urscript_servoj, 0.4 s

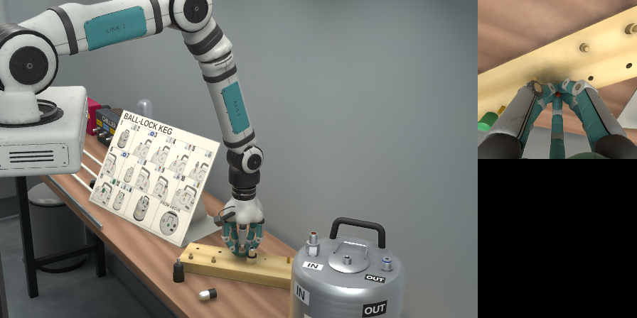R joints -27 72 89 1 19 -53, 524 236 49, 0 0 -100, 19 98 0, 9, tips 0 -12 147, 13 -4 147, 8 11 147, -7 10 147, -12 -4 147. Torso joints 872. Base. Camera 252 -1190 859, 17 92 -36, 99 -17 2
servoj([-0.4667, 1.2588, 1.5461, 0.0137, 0.3352, -0.9223])
rq_move(240)
set_thumb([0.000, -0.012, 0.147])
set_index([0.013, -0.004, 0.147])
set_middle([0.008, 0.011, 0.147])
set_ring([-0.007, 0.010, 0.147])
set_little([-0.012, -0.004, 0.147])
set_torso([0.872])
set_base([0.000, 0.000, 0.0000])

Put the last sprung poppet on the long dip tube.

rq_move(255)
set_thumb([0.000, -0.009, 0.145])
set_index([0.009, -0.003, 0.145])
set_middle([0.005, 0.007, 0.144])
set_ring([-0.004, 0.006, 0.144])
set_little([-0.007, -0.002, 0.144])
